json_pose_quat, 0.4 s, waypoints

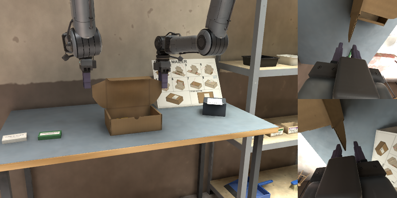R 474 -176 177, -3 0 -100, 100 -6 -3, 40. L 476 200 200, -3 0 -100, -100 -2 3, 30. Base. Camera -779 305 467, 92 -30 -26, -31 -95 0
{"right": {"position": [0.474, -0.176, 0.177], "rotation": [0.010, -0.728, -0.685, 0.012], "gripper": 0.040}, "left": {"position": [0.476, 0.200, 0.200], "rotation": [0.011, 0.715, -0.699, -0.014], "gripper": 0.030}, "base": [0.000, 0.000, 0.000]}

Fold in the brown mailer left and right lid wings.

{"right": {"position": [0.473, -0.176, 0.176], "rotation": [0.009, -0.728, -0.685, 0.010]}, "left": {"position": [0.478, 0.196, 0.197], "rotation": [0.009, 0.714, -0.700, -0.010]}}
